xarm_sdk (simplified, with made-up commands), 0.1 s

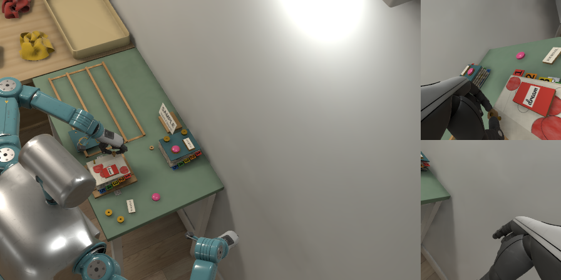R 468 -413 175, 0 0 -100, 100 -9 0, 72, tips 15 -12 123, 16 106 124, 6 44 74. L 469 166 72, 0 0 -100, -77 64 0, 5, tips 18 -32 106, 18 -60 108, 6 -44 69. Base. Camera -103 -664 1665, 47 33 -82, 70 -70 12
right.set_servo_cartesian([467.6, -413.0, 174.8, 179.8, -0.2, 85.1])
right.set_gripper_position(636)
right.move_thumb(15.1, -12.3, 123.0)
right.move_index(15.5, 105.5, 123.8)
right.move_middle(6.1, 43.6, 74.3)
left.set_servo_cartesian([469.3, 166.4, 71.6, -179.8, -0.1, -130.1])
left.set_gripper_position(44)
left.move_thumb(17.7, -32.1, 106.4)
left.move_index(18.0, -60.5, 108.0)
left.move_middle(6.4, -43.7, 69.0)
base.move(0.0, 0.0, 0.0)

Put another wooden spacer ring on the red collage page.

right.set_servo_cartesian([467.5, -413.0, 175.0, 179.8, -0.2, 85.1])
right.set_gripper_position(633)
right.move_thumb(15.0, -12.0, 123.1)
right.move_index(15.7, 105.6, 124.2)
right.move_middle(6.2, 43.6, 74.1)
left.set_servo_cartesian([469.2, 166.4, 58.4, -179.9, -0.1, -130.1])
left.set_gripper_position(33)
left.move_thumb(17.6, -32.5, 105.5)
left.move_index(18.2, -58.6, 106.6)
left.move_middle(6.3, -43.7, 69.7)
base.move(0.0, 0.1, 0.0)
